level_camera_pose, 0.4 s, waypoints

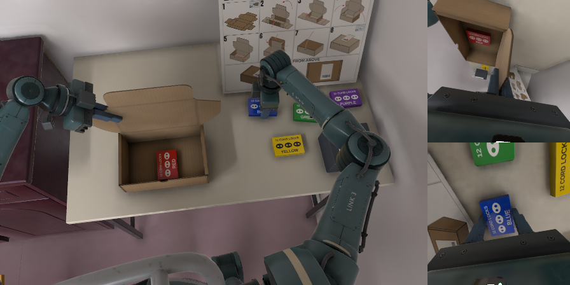R 140 914 499, -2 100 0, -1 0 -100, 55. L -251 758 388, 70 71 8, -11 0 99, 3. Base. Camera 1709, -1 92 38, 100 1 0
R535729375498600500499500400055 L437690347570571508489500599003 B500500500

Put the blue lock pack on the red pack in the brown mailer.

R535723375498600500499500400051 L437691347570571508489500599000
